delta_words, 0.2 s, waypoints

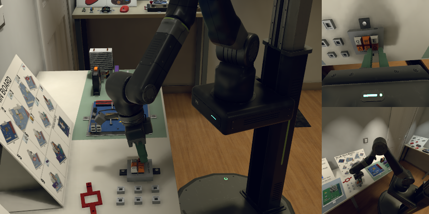R -47 661 946, 21 98 1, -7 0 100, 15. Base. Camera 705, 0 47 88, 100 0 0

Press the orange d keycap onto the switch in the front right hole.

R right 0 tipaway 0 open 6 B500500500
